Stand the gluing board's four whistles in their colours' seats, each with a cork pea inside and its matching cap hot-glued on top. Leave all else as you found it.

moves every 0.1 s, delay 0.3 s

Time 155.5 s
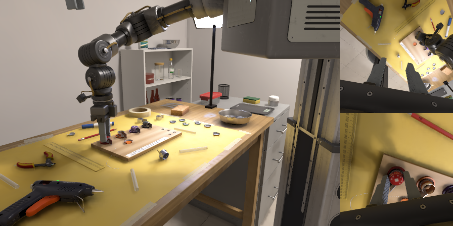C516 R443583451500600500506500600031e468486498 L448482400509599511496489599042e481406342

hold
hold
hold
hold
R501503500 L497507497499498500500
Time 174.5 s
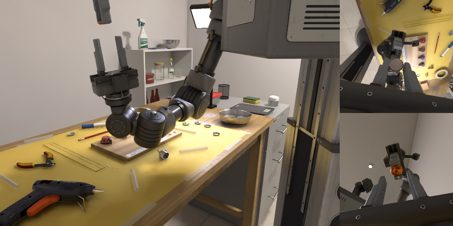C516 R464497403491401489418513445043e518549456 L463489402508599511447495584029e477411335

R498479497
R499482498
R500489499
R500495500
hold
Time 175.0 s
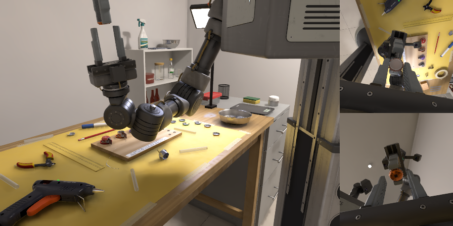C516 R463490402492401489417513445043e513547460 L463489402508599511447495584029e477411335

R500500500500499500500
R500500500500499500486
hold
hold
hold
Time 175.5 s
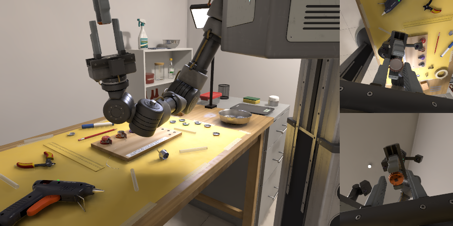C516 R463487401492401489418513445043e511546462 L463489402508599511447495584029e477411335

hold
hold
R500500500500500500495 L500500500500500499513
hold
hold
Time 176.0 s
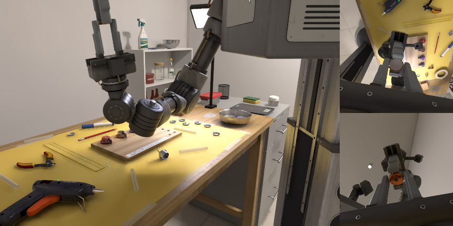C516 R463487401492401489418513444031e511546462 L463489402508599511447495584029e477411335

hold
hold
hold
hold
hold
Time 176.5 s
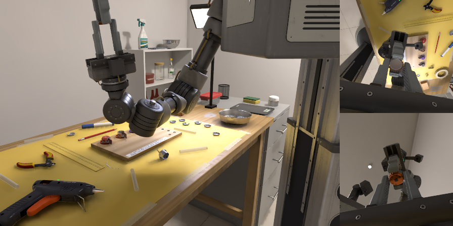C516 R463487401492401489418513444031e511546462 L463489402509599511447495585029e477411335

R499504500502500499500 L500498500
R497512501504500497500 L500495499
R490521501513499490500 L499490499
R479528501526497479500 L499484499
R470537503537496470500 L499483499
